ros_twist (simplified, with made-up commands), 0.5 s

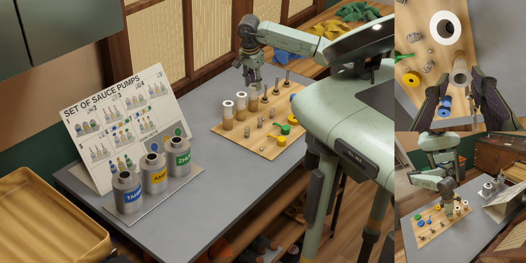R 726 -104 132, 1 -17 -99, 100 7 0, 39. Base. Camera -486 831 1042, 70 -39 -60, -50 -86 -3

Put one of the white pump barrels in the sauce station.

twist: {linear: {x: 0.000, y: 0.000, z: 0.031}, angular: {x: 0.00, y: 0.00, z: 0.00}}
gripper: {position: 0.035}
cmd_vel: {linear: {x: 0.000, y: 0.000}, angular: {z: 0.000}}
